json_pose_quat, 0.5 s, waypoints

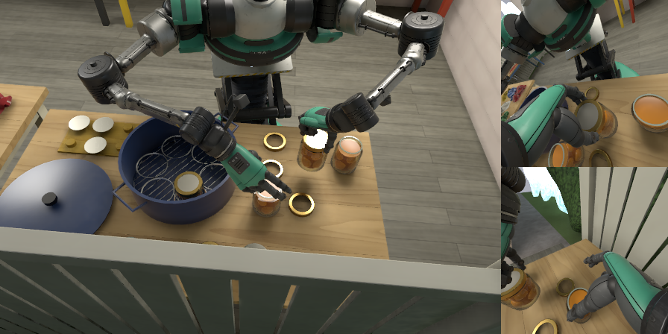R 590 -41 173, -23 55 -80, 92 40 0, 96, tips 15 -12 123, 24 105 125, 6 105 125, -9 40 66, -22 39 60. L 482 103 161, 0 0 -100, 91 41 -1, 66, tips 17 -6 124, 23 -88 125, 6 -87 125, -10 -43 56, -22 -41 51. Base. Camera 1051 -174 854, -58 10 -81, 15 99 2
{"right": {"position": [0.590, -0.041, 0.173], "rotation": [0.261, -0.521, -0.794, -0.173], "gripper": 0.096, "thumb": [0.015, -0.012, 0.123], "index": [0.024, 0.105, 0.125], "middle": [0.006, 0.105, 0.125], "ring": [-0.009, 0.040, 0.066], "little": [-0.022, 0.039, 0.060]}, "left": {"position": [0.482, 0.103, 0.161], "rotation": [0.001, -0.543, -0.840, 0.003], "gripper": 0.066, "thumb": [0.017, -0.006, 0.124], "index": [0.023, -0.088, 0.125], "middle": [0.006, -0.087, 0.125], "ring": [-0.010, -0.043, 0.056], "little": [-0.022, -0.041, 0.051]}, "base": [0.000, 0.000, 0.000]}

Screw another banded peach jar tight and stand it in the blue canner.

{"right": {"position": [0.505, -0.011, 0.178], "rotation": [0.378, -0.537, -0.695, -0.292], "index": [0.024, 0.104, 0.125], "little": [-0.021, 0.039, 0.059]}, "left": {"position": [0.481, 0.081, 0.202], "rotation": [0.003, -0.110, -0.994, 0.000], "gripper": 0.050, "thumb": [0.017, -0.043, 0.118], "index": [0.022, -0.069, 0.124], "middle": [0.006, -0.068, 0.121], "ring": [-0.010, -0.043, 0.055], "little": [-0.021, -0.041, 0.051]}, "base": [0.000, 0.000, -0.001]}
